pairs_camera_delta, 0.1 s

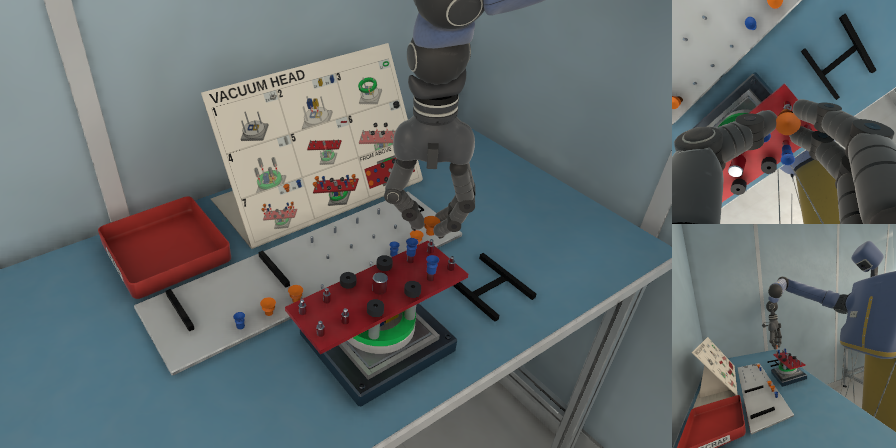R 143 -8 919, 5 79 61, 99 6 -16, 13, tips 0 -18 176, 15 18 177, -15 18 178. Base. Camera 755, 0 -78 -63

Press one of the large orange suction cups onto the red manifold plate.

position x=+1 y=+5 z=+3 rotation rx=-0.3 ry=+0.3 rz=-0.2 grip=-13 thumb thumb_x=+0 thumb_y=+9 thumb_z=-3 index index_x=+0 index_y=-6 index_z=-2 middle middle_x=+0 middle_y=-8 middle_z=-3 | base forward=+0 left=+0 turn_left=+0.0
